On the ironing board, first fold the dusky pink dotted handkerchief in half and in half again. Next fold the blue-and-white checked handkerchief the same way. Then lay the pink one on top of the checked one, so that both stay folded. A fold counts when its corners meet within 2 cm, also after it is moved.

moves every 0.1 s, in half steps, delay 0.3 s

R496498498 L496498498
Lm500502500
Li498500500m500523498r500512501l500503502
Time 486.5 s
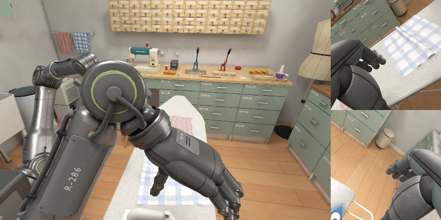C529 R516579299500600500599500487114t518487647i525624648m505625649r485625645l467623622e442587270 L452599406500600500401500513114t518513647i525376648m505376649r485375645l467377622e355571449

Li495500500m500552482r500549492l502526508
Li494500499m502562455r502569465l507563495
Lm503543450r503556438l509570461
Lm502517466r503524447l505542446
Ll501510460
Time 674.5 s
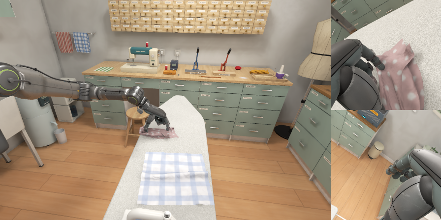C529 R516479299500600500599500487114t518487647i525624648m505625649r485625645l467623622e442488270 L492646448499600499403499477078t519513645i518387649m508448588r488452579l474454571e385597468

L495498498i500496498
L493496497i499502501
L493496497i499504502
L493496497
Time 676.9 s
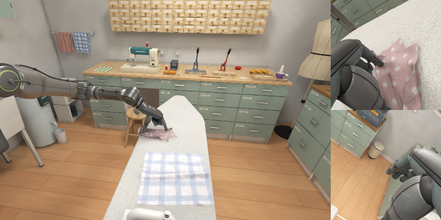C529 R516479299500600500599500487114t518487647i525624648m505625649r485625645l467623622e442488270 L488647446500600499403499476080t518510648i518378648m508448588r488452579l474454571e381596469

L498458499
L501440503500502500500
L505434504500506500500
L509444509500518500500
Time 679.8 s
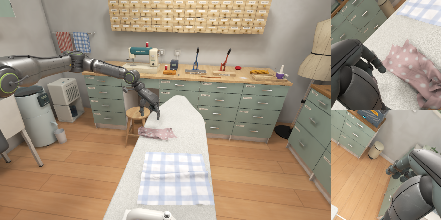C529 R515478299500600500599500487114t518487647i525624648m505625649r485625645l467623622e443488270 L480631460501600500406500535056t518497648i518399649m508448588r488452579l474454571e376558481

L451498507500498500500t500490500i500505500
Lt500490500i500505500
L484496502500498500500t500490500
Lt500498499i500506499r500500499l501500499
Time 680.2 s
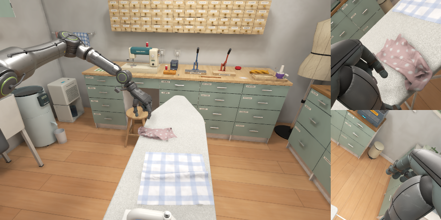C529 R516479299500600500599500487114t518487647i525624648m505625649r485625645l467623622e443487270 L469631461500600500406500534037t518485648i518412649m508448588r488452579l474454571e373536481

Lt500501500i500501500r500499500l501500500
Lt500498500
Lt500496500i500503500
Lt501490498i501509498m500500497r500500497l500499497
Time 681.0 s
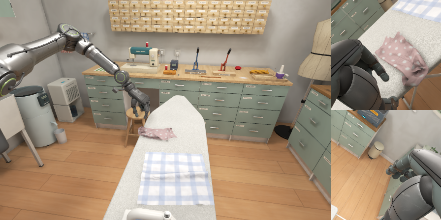C529 R516479299500600500599500487114t518487647i525624648m505625649r485625645l467623622e443488270 L467632462500600500406500533018t518470647i519422648m508448586r488452577l475453569e376527479

L521502477501484503500t500490500i500504500
L532504468503480503500t500496500i500504500
L539506461502476505500t500497500
L546506455502472505500t500498499i500505499m500500499r500499499l500500499
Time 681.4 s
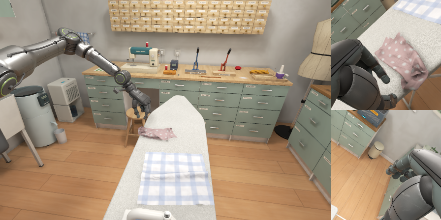C529 R516479299500600500599500487114t518487647i525624648m505625649r485625645l467623622e443488270 L469632460498600500404499530009t518464648i518426649m507448588r488453579l475453571e374532480

L547508457502472505500t499500500i500501500m500501500r500499500l501500500
L543512458503474503500t499500500m500500501l501500500
L532516466503480503500m500500501
L519522476t500499500
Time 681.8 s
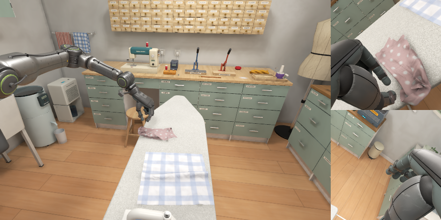C529 R516479299500600500599500487114t518487647i525624648m505625649r485625645l467623622e442488270 L475633454495600500402495517003t518460647i519430649m507448588r488452578l475453571e372551482

L508526486
L501530494501498498500
L497532497
L496532498
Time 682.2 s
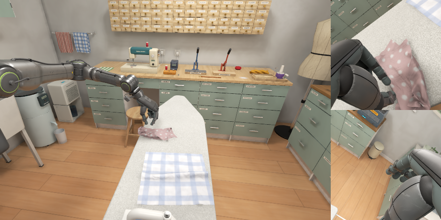C529 R516479299500600500599500487114t518487647i525624648m505625649r485625645l467623622e443488270 L480636449493600500400493507004t518460648i519429649m507448589r489452579l475453571e377569479

L496532498
L498530499501500498500
L498526499
hold
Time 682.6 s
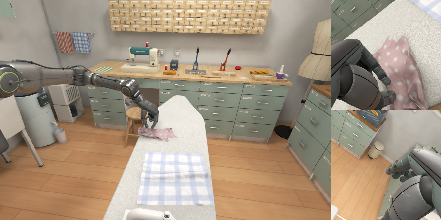C529 R516479299500600500599500487114t518487647i525624648m505625649r485625645l467623622e443488270 L480642449494600500400494506003t518459648i519429649m507448589r489452579l475453571e376577477

hold
L496500498
hold
hold
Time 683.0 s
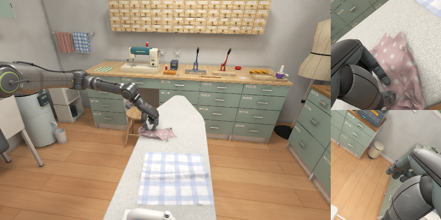C529 R516479299500600500599500487114t518487647i525624648m505625649r485625645l467623622e443488270 L481646449494600500400494506003t518459648i519429649m507448589r489452579l475453571e376582476

L509500500i500499500
L521500498t500501501
L532498497
L537498496
L537498495i499497501
L537498496
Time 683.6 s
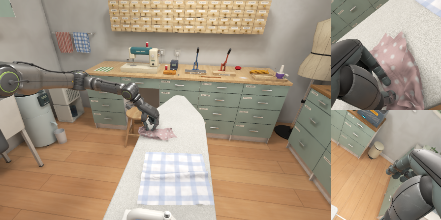C529 R516479299500600500599500487114t518487647i525624648m505625649r485625645l467623622e442488270 L481646449494600500400494506003t518460648i519431649m507448589r489452579l475453571e376584475

L537498495t500499499i499496501
L537498496
L537498496i499496501
L535498496i499496501
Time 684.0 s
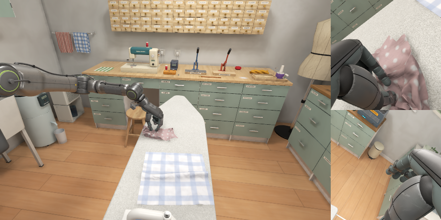C529 R516479299500600500599500487114t518487647i525624648m505625649r485625645l467623622e442488270 L488646449494600500400494506003t517460649i519431649m507448589r489452579l475453571e382589472

L526498496
Li499495501
hold
hold
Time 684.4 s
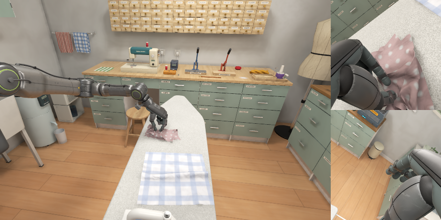C529 R516479299500600500599500487114t518487647i525624648m505625649r485625645l467623622e442488270 L493646449494600500400494506003t518459648i519430649m507448589r489452579l475453571e387593469

hold
hold
L498502499499500497500
L496502498500500496500
hold
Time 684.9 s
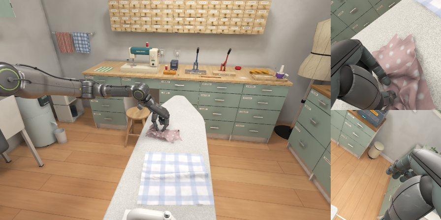C529 R516479299500600500599500487114t518487647i525624648m505625649r485625645l467623622e442488270 L495646448494600500400494506003t518459648i519429649m507448589r489452579l475453571e389595468

Li499495501
hold
L498502499
hold
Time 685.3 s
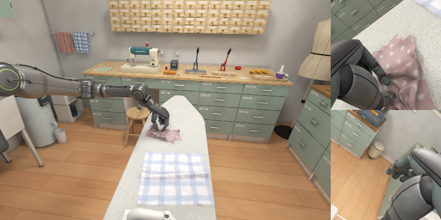C529 R516479299500600500599500487114t518487647i525624648m505625649r485625645l467623622e442487270 L495646448496600500400496506003t518459648i519429649m507448589r489452579l475453571e388595468

hold
L494502499501502503500t500503500i499492501
L491502500501506503500t500506500i498487501
L488500501t500509500i498483501
L488500501500508500500t500511501i498479501
L488500501t500511500i499476500
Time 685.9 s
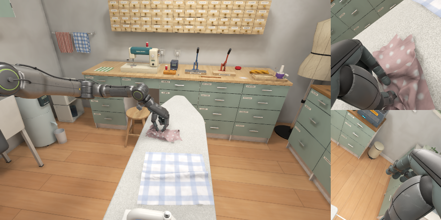C529 R516479299500600500599500487114t518487647i525624648m505625649r485625645l467623622e442487270 L495646448496600500400496507005t517461648i519428649m507448589r489452579l475453571e388595468

L488502501500506500500t501509500i500478499
L488502501500504500500t501506500i500484499
L488502501500504500500t500504500i500491500
L487500501501504498500t500498500
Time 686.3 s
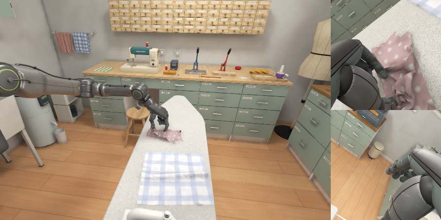C529 R516479299500600500599500487114t518487647i525624648m505625649r485625645l467623622e442487270 L494646449496600501401496511027t517473648i518409649m507448589r489452579l475453571e387593469

L487500501501504498500t500492499i500506501m500500498r500500499l500500499
L487500501t501487498i501514500m500500496r500500496l500500497
L487500501500504500500t501487498i502517500
L488502501i502513499m500500496r500500496l501500497
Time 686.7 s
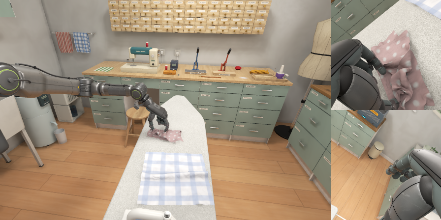C529 R516479299500600500599500487114t518487647i525624648m505625649r485625645l467623622e442487270 L493646449497600501401497513032t518474648i517401648m507448589r489452579l475453571e386592470

Li501507499m500500496r500500497l501499497
Lt500499501i500503500m500500496r500500497
Lt499501501i499500500m500500496r499500497l500500497
Lt499502501i499499500m500500496r499499497l500500497
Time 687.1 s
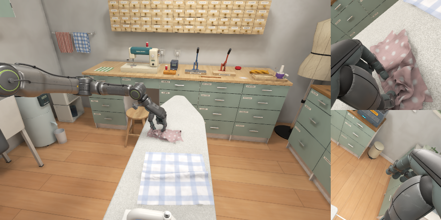C529 R516479299500600500599500487114t518487647i525624648m505625649r485625645l467623622e442487270 L492646449498600501401498515011t519461646i519416648m507448583r489452574l475453567e384591471

Li499499501m500500499r499498499l500499499
L496500500t500502501i500498501m500500502r500499501l500500501
Lt500502501m500500503r500500502
L496500500499498506500t500511502i500491501m500500504r500500502l501500502
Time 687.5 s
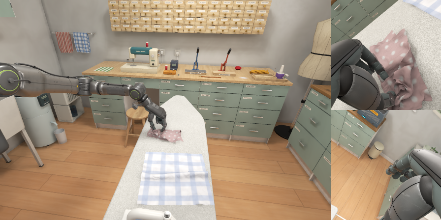C529 R516479299500600500599500487114t518487647i525624648m505625649r485625645l467623622e442487270 L491646449498600501401497515012t518461647i518416648m507448578r488452570l475452563e384591471

L494500499500496509500t499527502i499479501m500500506r500499504l500500502
L492500499t500536500i499471500m500500507r500500504
L492502499502496505500t500531498i499473499r500499504l500500502
L491504500501496503500t500520498i500476498r500500502l500500502
L491504500501496503500t500508499i501483498r500501502l500500502
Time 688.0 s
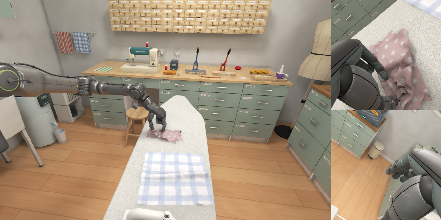C529 R516479299500600500599500487114t518487647i525624648m505625649r485625645l467623622e442487270 L491646449496600500401496514027t518474649i518411649m507448584r488451573l475452566e384590471

L489502500500496500500t501500500i501488498l500500502
L490502498500496500500t500497500r500501501
L490500498500496500500i500497499l501501501
L490500498i501500500
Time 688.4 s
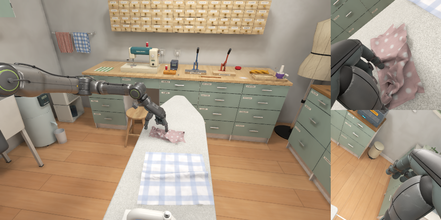C529 R516479299500600500599500487114t518487647i525624648m505625649r485625645l467623622e442487270 L490646449494600501401494512073t518506648i518382649m507448588r488451577l474452568e384590471

L489498500502496501500i500502500l501501501
L489498500i500504501
L487498499500498500500i500506502
L487498499500498500500i500507502
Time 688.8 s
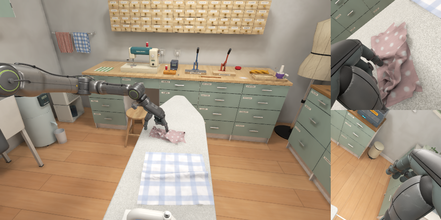C529 R516479299500600500599500487114t518487647i525624648m505625649r485625645l467623622e442487270 L489646449495600500401495510073t518503648i518377647m507448588r488452578l475453570e383590472

L487498499i500508502
L489500500500498500500i500508502
L489500500500498500500i500507501
L489500500i500507501
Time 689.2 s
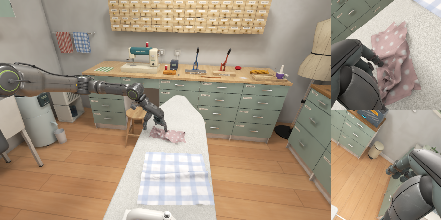C529 R516479299500600500599500487114t518487647i525624648m505625649r485625645l467623622e442487270 L488646449495600501401495509072t518503648i518379648m507448588r488452578l475454571e381589472

L489500500
L489500500500498500500i501505501
Li501505501
hold
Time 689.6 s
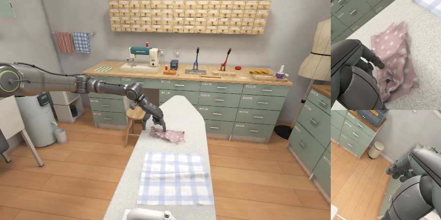C529 R516479299500600500599500487114t518487647i525624648m505625649r485625645l467623622e442487270 L487646449496600500400496508069t518503648i518385649m507448588r488452578l475454571e380588473

L495500498
hold
hold
hold
